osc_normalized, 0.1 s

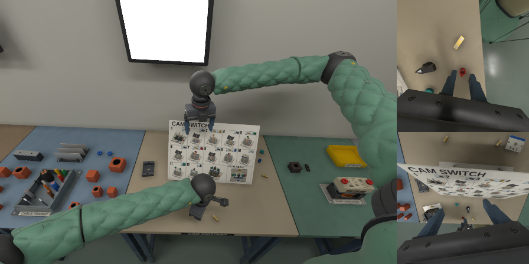R 649 -298 1172, 0 0 -100, -50 -87 0, 90. L 465 -137 928, 0 0 -100, -37 93 0, 29. Base. Camera 274 112 1681, 49 -54 -69, -70 -71 5

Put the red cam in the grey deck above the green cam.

[0.000, 0.000, 0.000, 0.000, 0.000, 0.000, -0.64, 0.002, 0.000, -0.014, 0.001, 0.001, -0.006, 0.47, 0.000, 0.000, 0.000]
